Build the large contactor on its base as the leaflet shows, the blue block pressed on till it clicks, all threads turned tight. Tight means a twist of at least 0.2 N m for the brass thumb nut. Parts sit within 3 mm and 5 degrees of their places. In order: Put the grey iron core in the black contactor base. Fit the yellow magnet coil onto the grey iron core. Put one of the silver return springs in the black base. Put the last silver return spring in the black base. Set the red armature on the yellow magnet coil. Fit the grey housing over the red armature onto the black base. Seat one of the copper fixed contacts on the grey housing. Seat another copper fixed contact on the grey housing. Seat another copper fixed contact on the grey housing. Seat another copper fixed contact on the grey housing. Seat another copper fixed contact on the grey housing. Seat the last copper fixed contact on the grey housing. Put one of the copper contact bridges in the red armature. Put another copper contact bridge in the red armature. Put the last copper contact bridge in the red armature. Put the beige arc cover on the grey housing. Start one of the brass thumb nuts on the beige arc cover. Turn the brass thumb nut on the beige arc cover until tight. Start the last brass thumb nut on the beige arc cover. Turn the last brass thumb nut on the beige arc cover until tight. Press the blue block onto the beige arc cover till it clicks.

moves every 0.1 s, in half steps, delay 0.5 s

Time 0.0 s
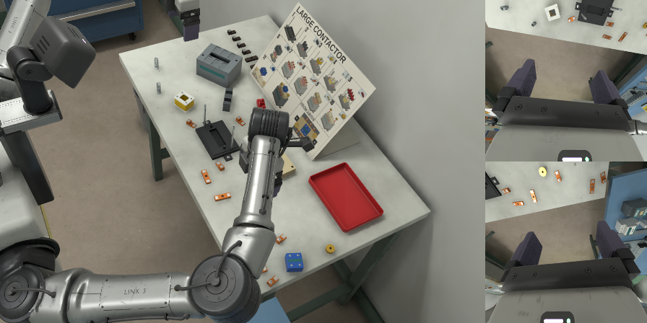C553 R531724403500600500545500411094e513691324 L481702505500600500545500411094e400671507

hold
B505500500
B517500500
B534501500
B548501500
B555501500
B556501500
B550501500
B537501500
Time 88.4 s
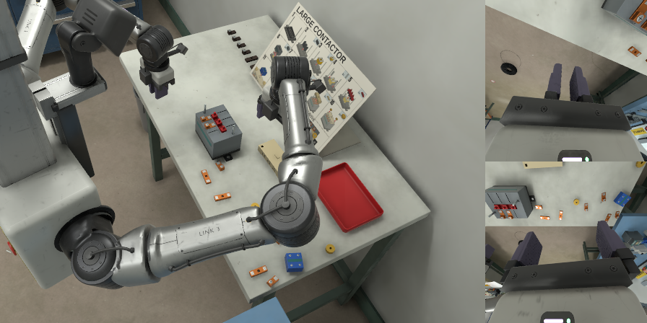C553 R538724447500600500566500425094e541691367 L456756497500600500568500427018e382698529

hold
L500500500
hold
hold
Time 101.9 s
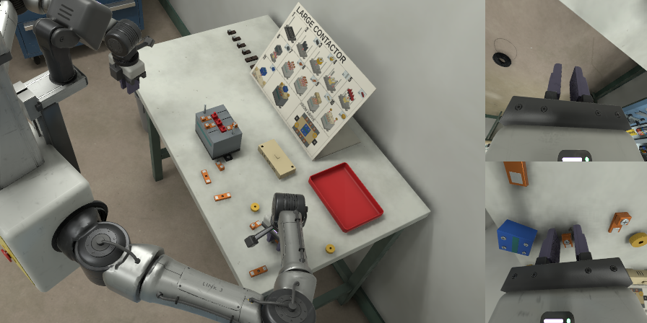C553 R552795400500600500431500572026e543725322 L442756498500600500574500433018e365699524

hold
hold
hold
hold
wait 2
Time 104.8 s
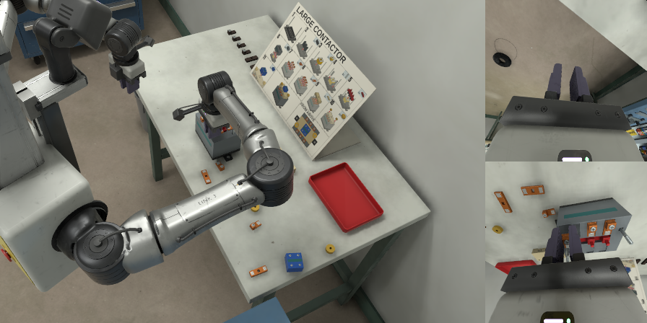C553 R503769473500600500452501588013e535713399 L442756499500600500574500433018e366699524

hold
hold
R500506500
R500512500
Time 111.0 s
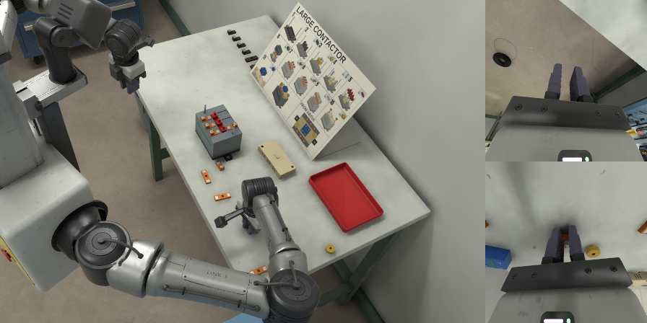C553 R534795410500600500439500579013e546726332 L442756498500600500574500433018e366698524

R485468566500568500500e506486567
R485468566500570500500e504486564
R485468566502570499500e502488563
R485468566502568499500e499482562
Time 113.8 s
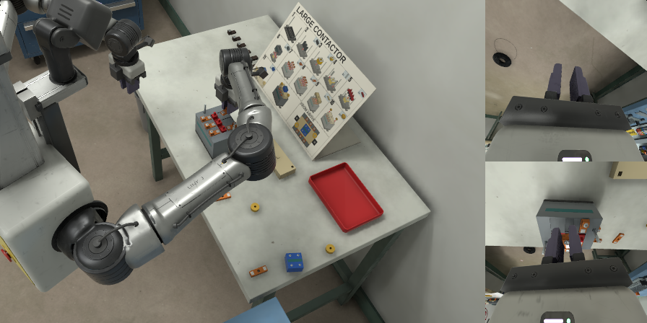C553 R515766495500600500558500419013e524712415 L442756498500600500574500433018e366698524

hold
hold
R500506500
R500514500
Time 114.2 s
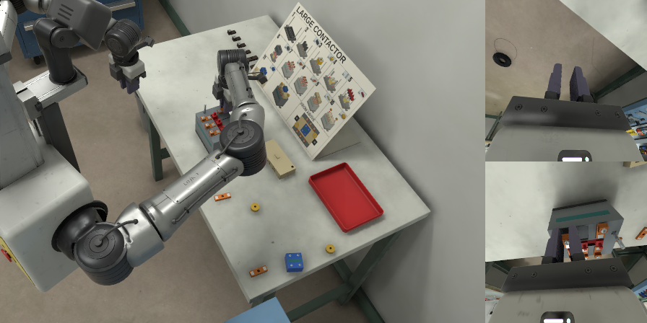C553 R514771498500600500548500412013e522715417 L442756498500600500574500433018e365699524

R500516500
R500512500
hold
hold
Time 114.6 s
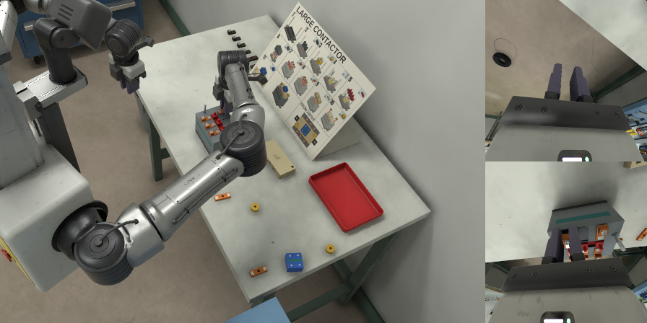C553 R514771498500600500548500412013e522715418 L442756498500600500574500433018e365699524

hold
R500502500498500501510
R500502500498500501505
hold
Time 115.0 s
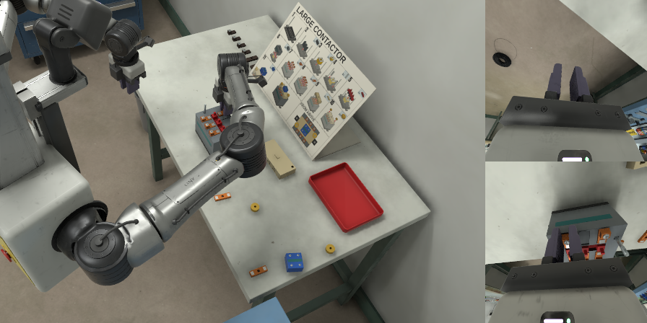C553 R514774498500600500548500412013e522717418 L442756498500600500574500433018e365699524

R500500500
hold
hold
hold
hold
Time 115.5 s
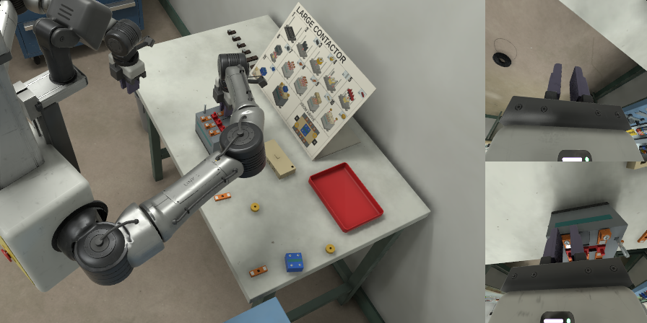C553 R514774498500600499548500412022e522717418 L442756498500600500574500433018e365699524

R499482498500498500500
R499462494500494500508
R500450480500478500500
R502452464500460500500e525466467
R502462451500444500500e533468455
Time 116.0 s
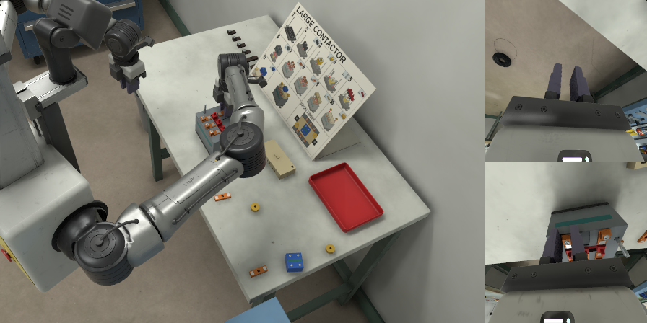C553 R514774498500600499548500412018e522717418 L442756498500600500574500433018e365699524

R500472441500436500500e536474449
R498482437500432500500
R498488437500430500500
R500496436498428501500
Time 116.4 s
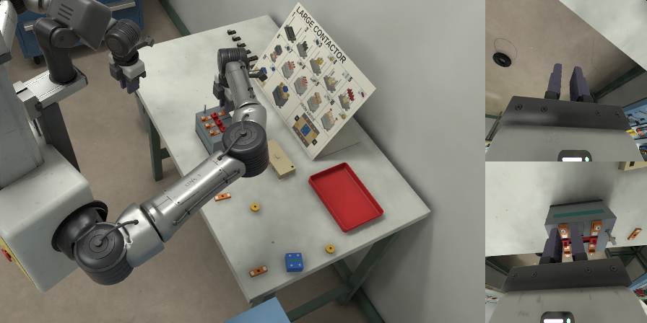C553 R514766495500600500560500420022e525712414 L442756499500600500574500433018e365699524

R501500438498430501500
R500504441499434503500
R500510445501438502500e524502455
R500540445500440500500
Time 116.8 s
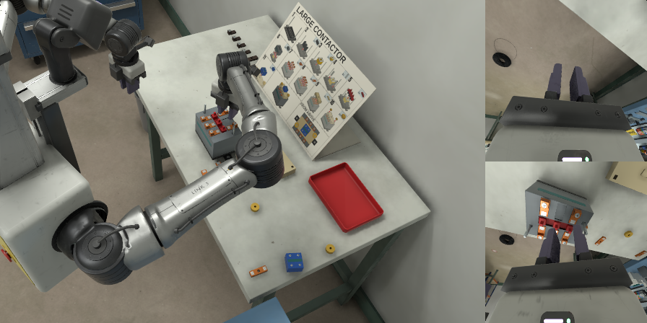C553 R514761482500600500590500457026e532708403 L442756498500600500574500433018e365699524

R500572445500440500500
R499600448498444501500
R498604455498450501500
R499590468500462500500e510544483
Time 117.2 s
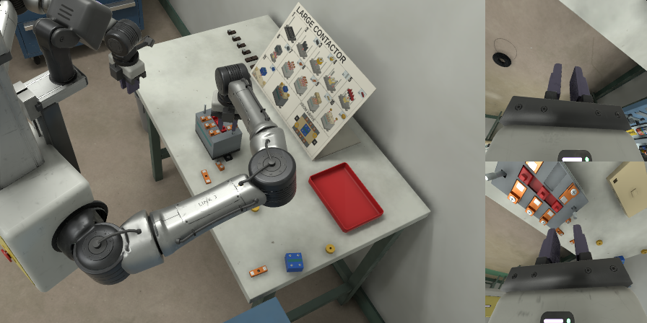C553 R514762470500600500600500503026e538709392 L442756498500600500574500433018e365699524

R500566480500476500500e504528489
R500542491500488500500
R500524496
R499504498
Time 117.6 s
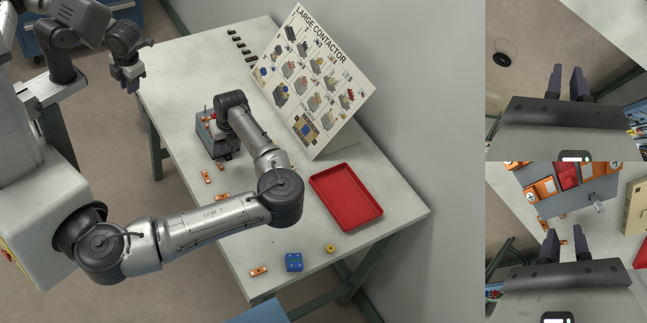C553 R514779460500600500591500542026e542719385 L442756498500600500574500433018e365699524

R500504500
hold
hold
R500512500
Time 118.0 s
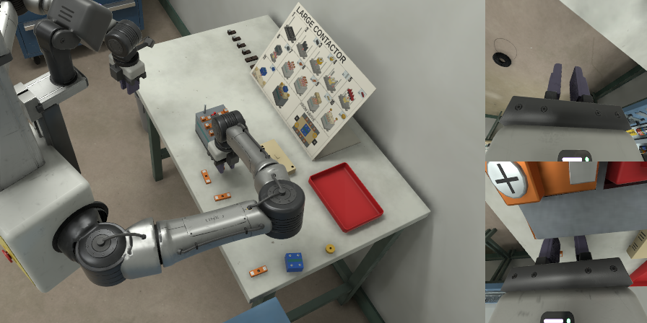C553 R514789457500600500585500552026e543723383 L442756498500600500574500433018e365699524

R500526500
R500528500
R500518500
R500508500
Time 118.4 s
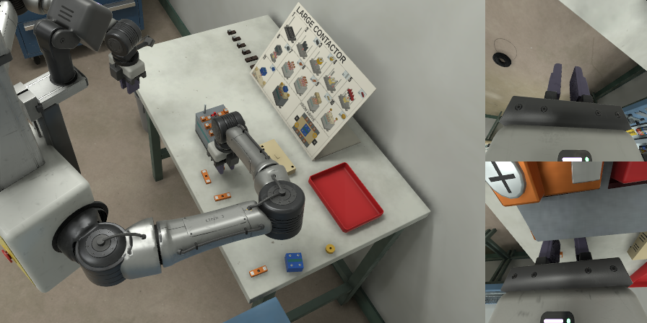C553 R514790457500600500585500552026e543723383 L442756498500600500574500433018e365699524

hold
hold
R500500500502500499481
hold
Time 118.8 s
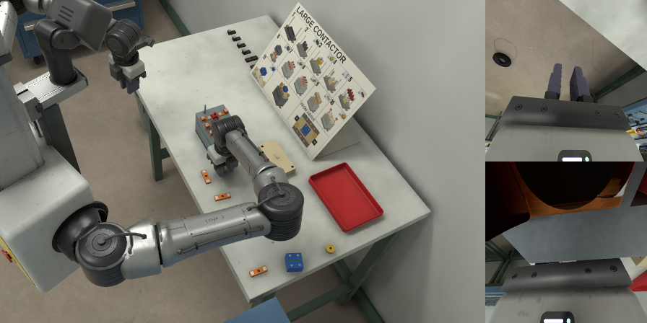C553 R514795457500600500585501552026e543726384 L442756498500600500574500433018e365699524

hold
hold
hold
hold
hold
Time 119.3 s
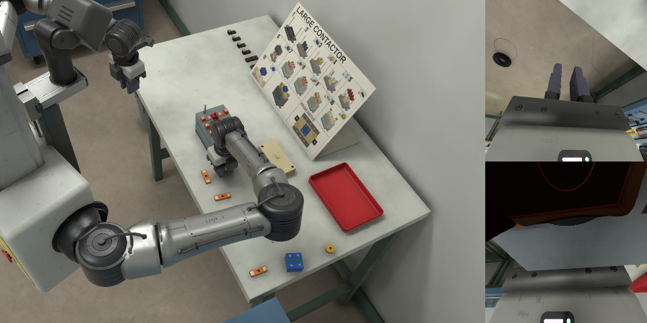C553 R514795457500600500585500552026e543726384 L442756498500600500574500433018e365699524

hold
hold
hold
R500484500
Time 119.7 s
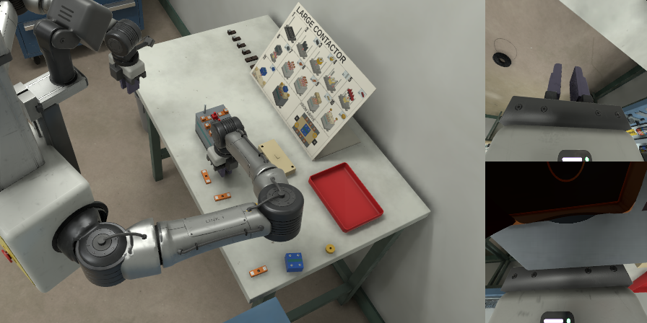C553 R514795457500600500585500552013e543726384 L442756498500600500574500433018e365699524

R500464500
R501434502
R501414502e500452496
R501400508498492501500e497442499
R503402516498480501500
R505422531500462500500
R506444543500448500500
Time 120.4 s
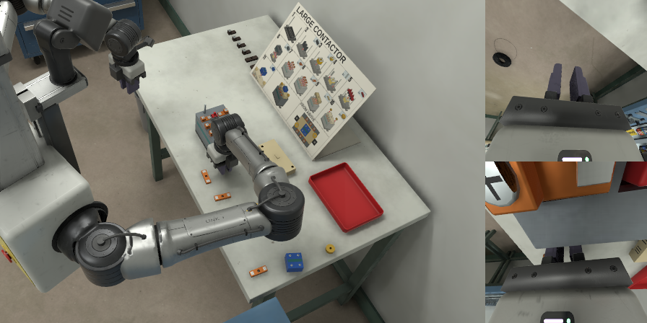C553 R514788457500600501585500552013e543723383 L442756498500600500574500433018e365699524

R507458550499440498500
R506460554500436500500
R506468554500434500500e478486545
R508478553500434500500
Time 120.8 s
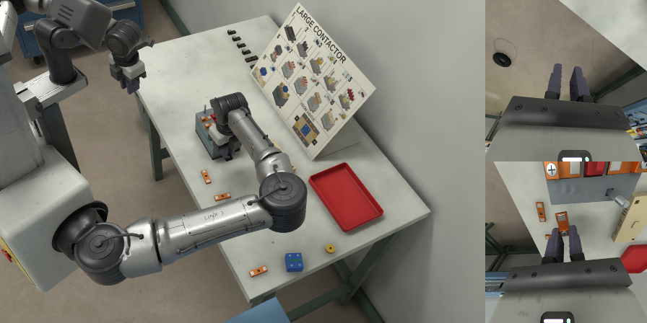C553 R515769460500600500577500563013e542713384 L442756498500600500574500433018e365699524

R508490553502434499500
R506500554502434499500
R506512554500434500500
R508522553500436500500
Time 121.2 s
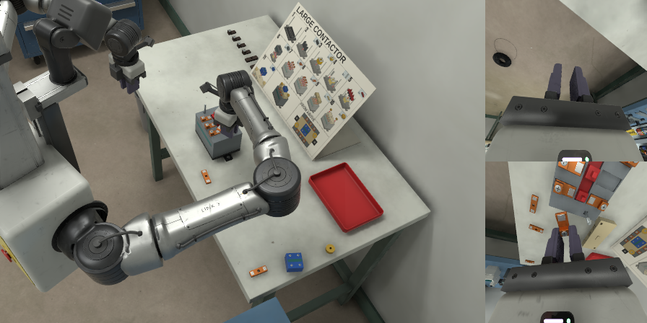C553 R516761471500600499542501591013e538711392 L442756498500600500574500433018e365699524

R509530551502438499500e475520542
R507534545502444499500e475516537
R505534535502458499500
R503534523500470500500
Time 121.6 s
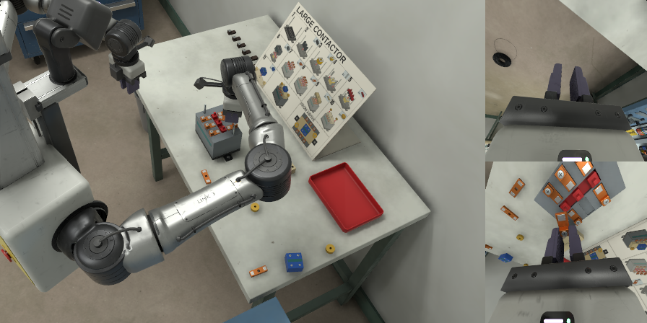C553 R517760482500600499497501600013e534713402 L442756498500600500574500433018e365699524

R501526513500484500500
R502518504
hold
R500504500
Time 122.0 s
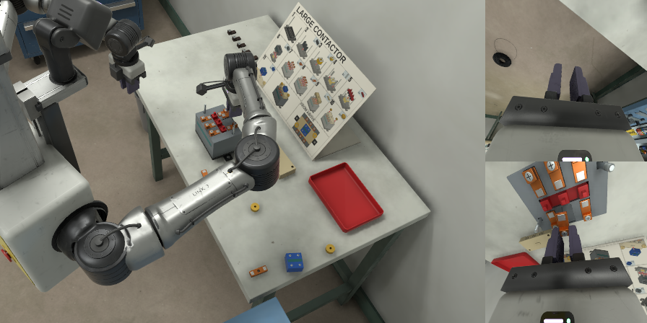C553 R519767491500600500459500591013e529717410 L442756498500600500574500433018e365699524

hold
hold
R500506500
R500512500500498500500
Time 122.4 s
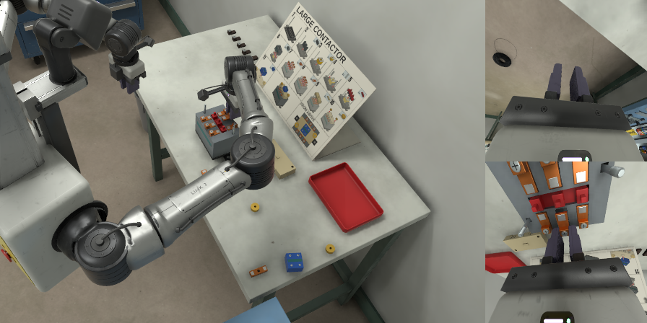C553 R519771493500600500453500588013e528719412 L442756498500600500574500433018e365699524

R500514500
R500512500
hold
hold
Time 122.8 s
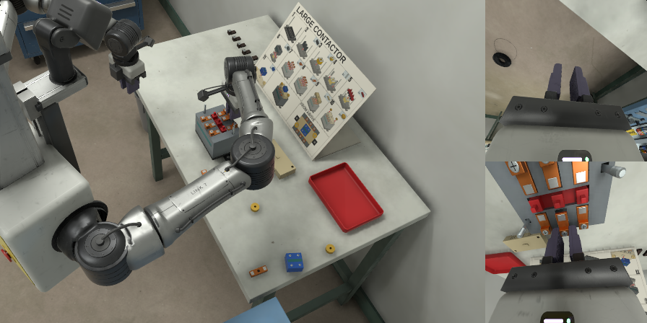C553 R519772493500600500453500588013e527720412 L442756498500600500574500433018e365699524

hold
R500502500500500500510
R500502500500500500505
hold
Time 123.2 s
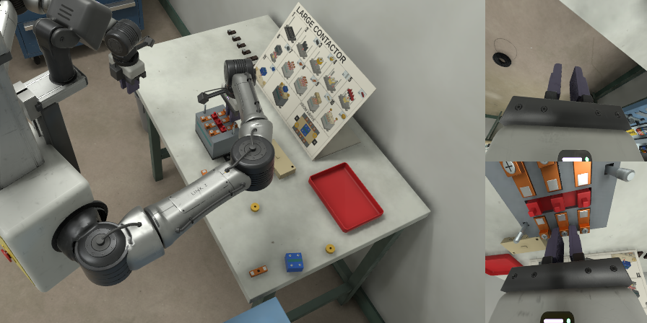C553 R519774493500600500452500588013e527721412 L442756498500600500574500433018e365699524

R500500500
hold
hold
hold
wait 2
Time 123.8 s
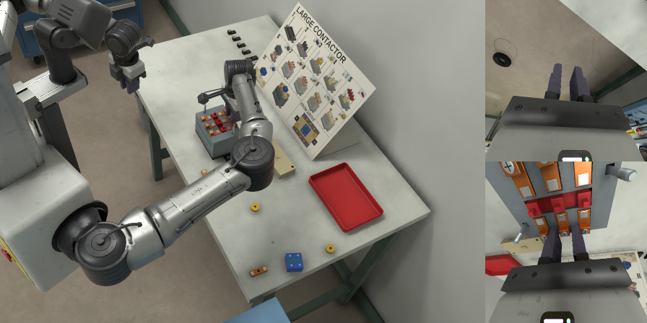C553 R519774493500600500452500588022e528721412 L442756498500600500574500433018e365699524

R502482499
R501462493500500500510
R504446474
R508444448500502500500
R515458415e549466419
R519474389500502500500
R522496372
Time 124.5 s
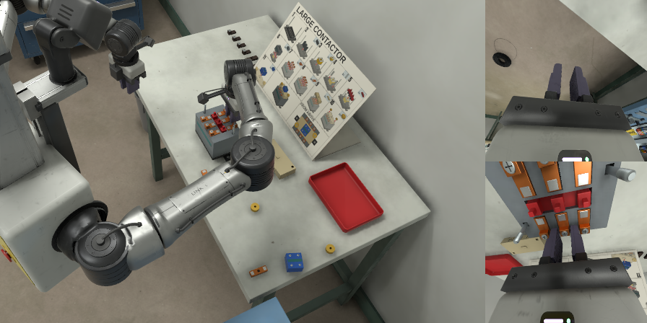C553 R519772493500600500452500588018e528719411 L442756498500600500574500433018e365699524

R520512368498502501500
R520528368498502501500
R519536371498502501500e533514378
R519542371498502501500e524514378
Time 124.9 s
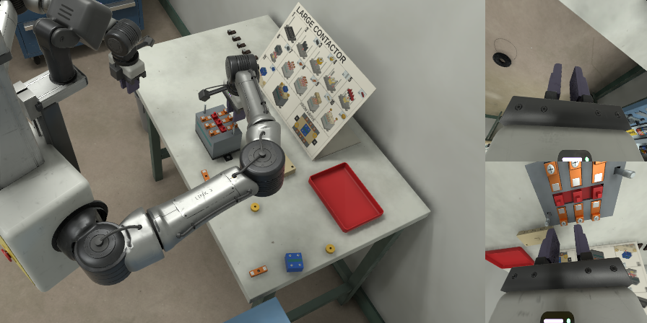C553 R521762480500600500453500588028e537713396 L442756499500600500574500433018e365699524

R519542371e517518370
R519542371498502501500e507520372
R520540373
R520540373500504500500
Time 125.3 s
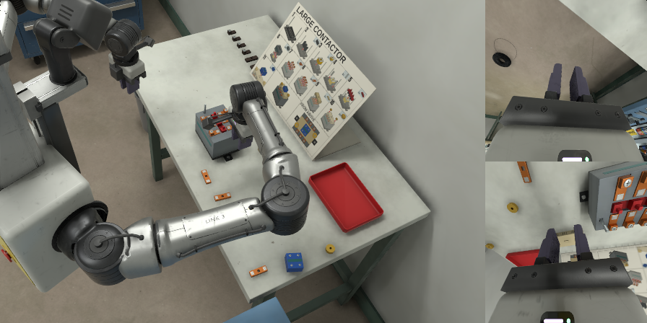C553 R525765454501600501454500589028e546715371 L442756498500600500574500433018e365699524

R520540373
R520540373498502501500
R518540374498502501500
R518538378
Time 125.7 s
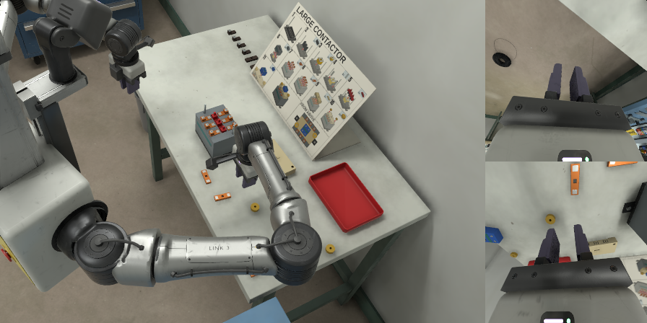C553 R529773427500600500455500589028e548719345 L442756498500600500574500433018e365699524

R518536387500502500500
R515532410
R509528437
R504522465
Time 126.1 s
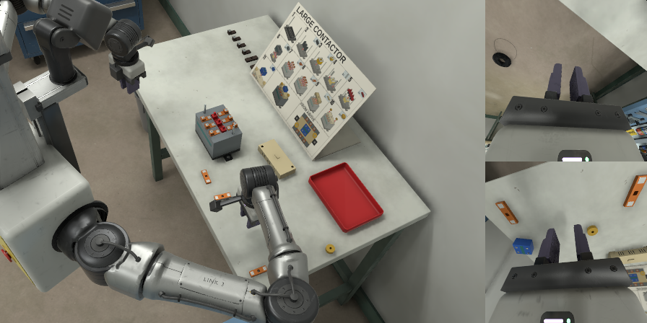C553 R533781401500600500457500590028e541724317 L442756498500600500574500433018e365699524

R504514485
R503508497
hold
hold
